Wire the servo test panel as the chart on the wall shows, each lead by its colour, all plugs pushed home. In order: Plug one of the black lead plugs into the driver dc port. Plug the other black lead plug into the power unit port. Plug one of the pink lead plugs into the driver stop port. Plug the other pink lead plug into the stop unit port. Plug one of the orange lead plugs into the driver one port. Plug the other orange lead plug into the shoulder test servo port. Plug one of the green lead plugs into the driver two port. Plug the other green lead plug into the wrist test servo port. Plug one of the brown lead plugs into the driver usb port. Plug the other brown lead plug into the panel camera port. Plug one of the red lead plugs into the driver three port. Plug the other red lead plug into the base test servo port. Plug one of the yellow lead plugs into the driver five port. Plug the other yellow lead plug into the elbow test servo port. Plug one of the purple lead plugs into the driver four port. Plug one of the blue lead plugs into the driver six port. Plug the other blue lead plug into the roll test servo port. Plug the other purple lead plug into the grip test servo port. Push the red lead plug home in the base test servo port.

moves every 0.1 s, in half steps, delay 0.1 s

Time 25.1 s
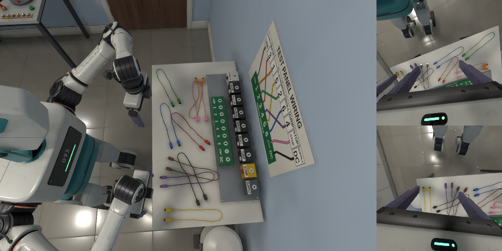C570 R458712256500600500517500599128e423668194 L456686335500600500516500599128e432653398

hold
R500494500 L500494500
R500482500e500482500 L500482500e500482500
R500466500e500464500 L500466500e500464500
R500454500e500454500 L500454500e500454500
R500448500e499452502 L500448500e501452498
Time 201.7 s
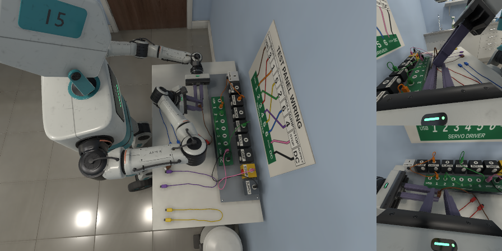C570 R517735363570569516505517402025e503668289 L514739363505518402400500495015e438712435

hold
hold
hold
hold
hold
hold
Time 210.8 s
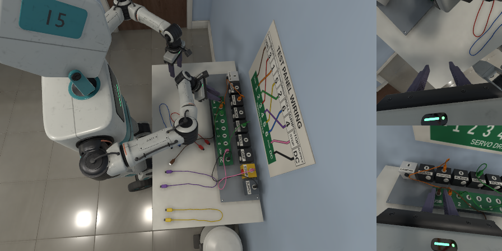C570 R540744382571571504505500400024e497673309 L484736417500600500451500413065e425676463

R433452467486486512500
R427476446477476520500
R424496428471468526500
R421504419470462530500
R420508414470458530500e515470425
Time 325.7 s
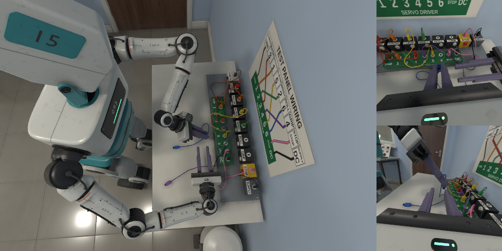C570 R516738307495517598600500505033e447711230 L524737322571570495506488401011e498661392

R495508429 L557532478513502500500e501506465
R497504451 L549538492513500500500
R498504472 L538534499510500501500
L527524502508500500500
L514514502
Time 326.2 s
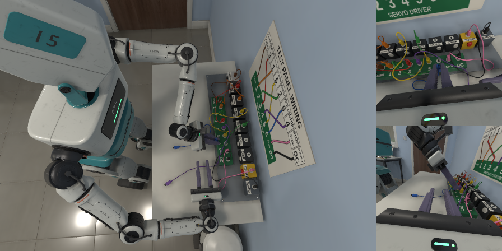C570 R515739292495517598600500505033e446708227 L537745319571571503506499400011e498664384

L504506501
hold
hold
hold
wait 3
L513506510
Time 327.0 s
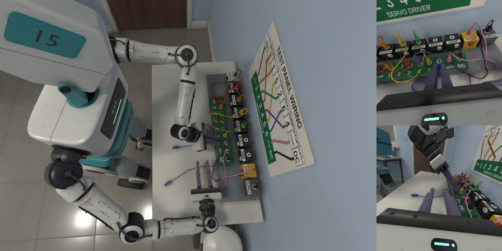C570 R515739293494517598600500506033e447708227 L538747319571571504506500400011e498666383

L528514519
L536518518
L537518509
L536514505
L534508500
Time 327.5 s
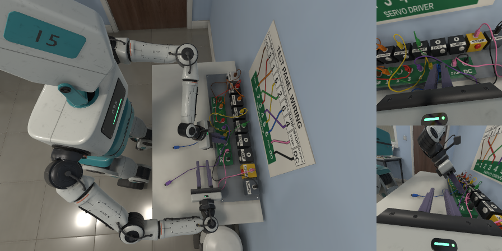C570 R515739293495517598600500506033e447708227 L546750322571571504506500400011e498667386

L523502488
L510500476
L502500480
L499500489
L498500499
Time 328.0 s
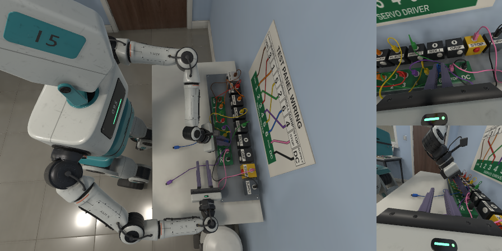C570 R515739293494517598600500506033e447708227 L550751319571571504506500400011e498669383

L498500506
L498500506
hold
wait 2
L500502500
L500508500e500496494
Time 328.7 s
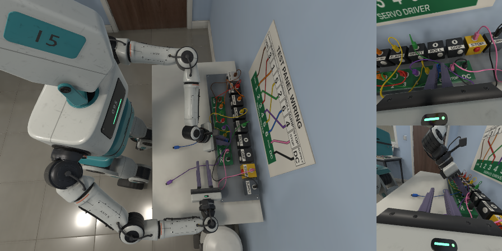C570 R515739293495517598600500506033e447708227 L550751319571571504506500400011e498669383

L500512500e499500496
L500516500
L498522499
L498528499
L498528499
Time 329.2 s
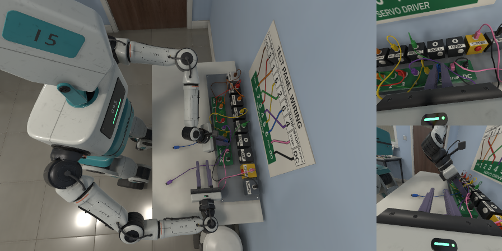C570 R515739293494517598600500506033e447708227 L550753319572570504506500400011e498670382

L498524499
hold
hold
L498514499
L498506499
R503500499 L498500499
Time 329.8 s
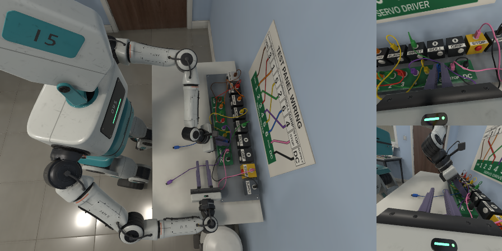C570 R515739293494517598600500506033e447708227 L550754319572570504506500400011e498670382

L498498499
hold
hold
L498498499499502502514
L498498499499502502513
L498498499500500500500
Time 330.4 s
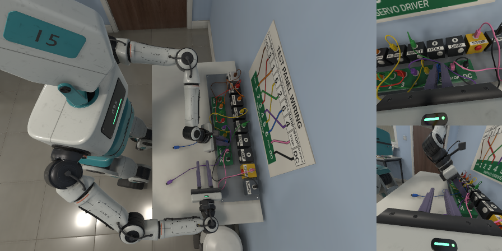C570 R515739293494517598600500506033e447708227 L550754319571571503505500400012e498670383

hold
R497498503497502503500 L496494499
R492492506491502510500 L488484498
R484484512479506519500 L475468499
R475478519468510530500 L461450498
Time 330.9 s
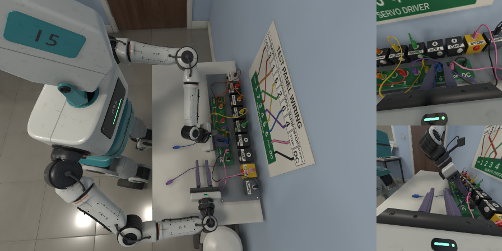C570 R514738294495522597600505504033e445707225 L548751319571571504505500400024e498669383

R464482527461514536500e484478466 L455436505500500500540e502454513
R459490531458518539500e483452453 L453432517500502500540
R454500534456522539500 L460442540502504501540
R448508534455526538500 L472460569501508503540
R446508538455528536500 L482470591499510502520e486464605
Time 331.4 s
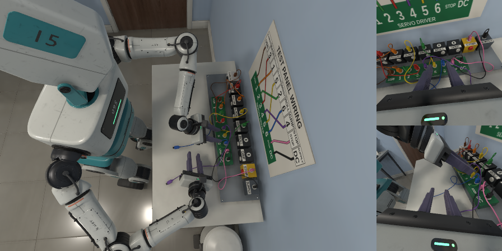C570 R503736302496556583591536480033e439696212 L536735325571571501502500400055e498658390

R449508536456532534500 L487480603500512500500e475468620
R449508535456536532500 L488482605502512501500e463476625
R447508536457536531500 L488484605502512501500e449482624
R450510533456538526500 L489482603500512500500e433486628
R454514527456542522500 L487484601500512500500e416500627
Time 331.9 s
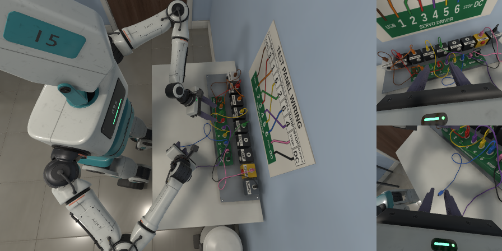C570 R489738311497585553565542437033e447684212 L532729353570571493490500401065e490651423

R459520523457544518500 L488486584502510501500e419516607
R467534517456546514500 L492490560502506501500e435522574
R476542509457546510500 L498494533500504500500e457514543
R480546504460544508500 L500500513
R484540503467536504500
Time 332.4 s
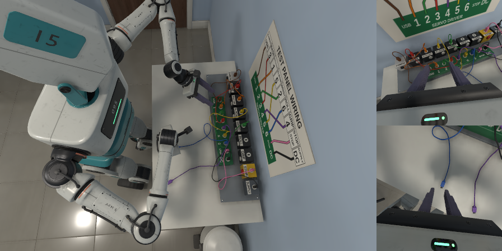C570 R480747316500599515527515405033e465679230 L530726370570571487482500402065e471654448

R491528501477526501500
R494516500487516500500
hold
hold
hold
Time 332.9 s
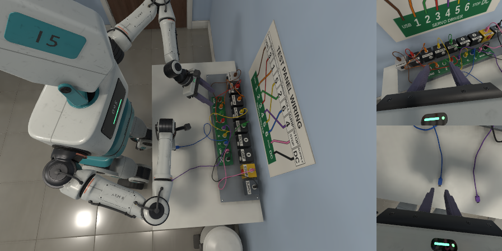C570 R478752316500600500510500401033e471681242 L530726370570571488483500402065e471654448

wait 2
R504520501
R508542500500498500500
R510556501
R508558500500498500500
R504546499
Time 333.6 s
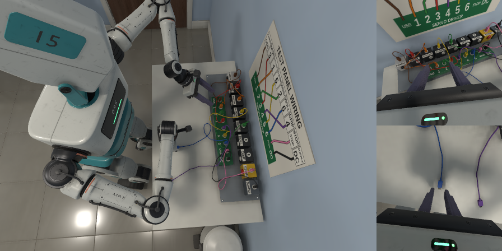C570 R479759317500600500511500401033e470684242 L530726370570571488483500402065e471654448

R503530499
R500514500
hold
R500500500
hold
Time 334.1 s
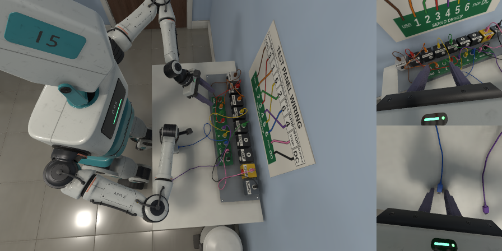C570 R480767316500600500512500401033e469688243 L530726370570571488483500402065e471654448

R500500500500500500467
hold
hold
hold
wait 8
R502490501500498500500
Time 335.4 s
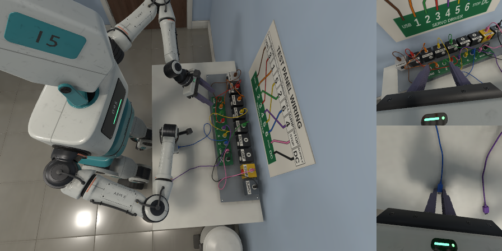C570 R480767316500600500512500401015e469688243 L530726370570571488483500402065e471654448

R504476501504496499500
R508462502515486500500 L495500488500498500500
R512456502523474499500 L490500472498496499500
R520452504535464496500 L481500448496494501500
R524452505542456494500 L473500427493492502500
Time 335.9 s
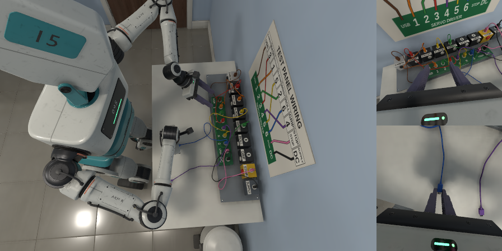C570 R482759317500600510523510403015e467685237 L529726367570571488484499401065e474653445

R528456505545452489500 L468500415492490500500e574496404
R530462503547454485500 L467500410492488500500e572500390
R537472501548456481500 L466500408491488501500e561510385
R542480499547456477500 L466502408491490501500e548514385
R550482495548458473500 L468500408492490500500e538516384
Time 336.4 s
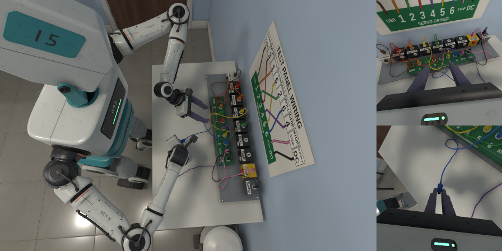C570 R490748318498587549562540432015e455685219 L521726344570570490494492401065e492654419

R552484493547462469500 L467500410492490500500e528518389
R550486495549466465500 L466502414491490501500e516520394
R548484494547468462500 L471500420494492500500
R550482495549472459500 L477500440496494501500
R550482493547476456500 L485500462496496501500
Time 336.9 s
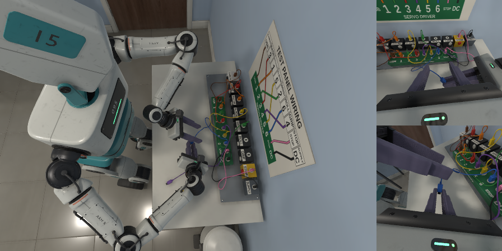C570 R503744316496557582590538478015e446697217 L512726320571570492504485401065e498659389

R549484492547480456500 L495500484
R544484493544484459500 L499500496
R533488494533490468500
R522492496519496479500 L500500500
R509496499510498488500
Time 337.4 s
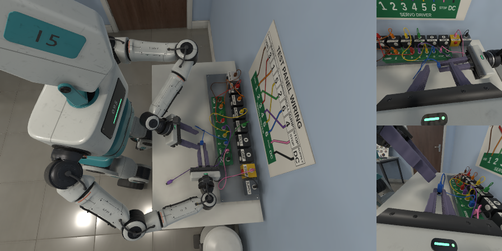C570 R516739314495521598600505504015e448710230 L510726315571570492506483402065e498661383

R503500499
hold
hold
L511512497
L524524497
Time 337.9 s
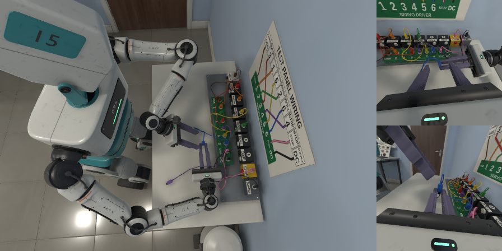C570 R517739314495517598600500505015e449710232 L510726315571570492505483402065e498661384

R500500500 L535534496
L537534497
L528526496
L517518499
L507508498
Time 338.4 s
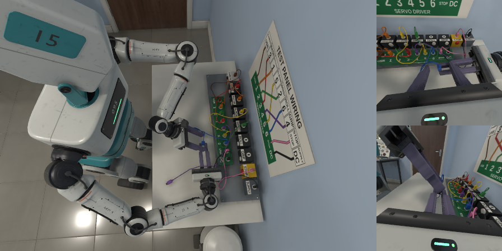C570 R517739314495517598600500505015e449710232 L518734314571570492506483402065e498664385

hold
hold
L500500500500500500460
L500500500500500500460
L500500500500500500460
L500500500500500500460
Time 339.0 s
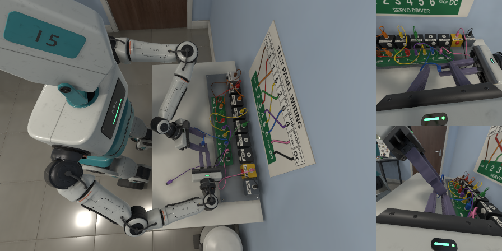C570 R517739314495517598600500505015e449710232 L519735314571570492505483402057e498665385

L500500500500500500465
hold
hold
hold
hold
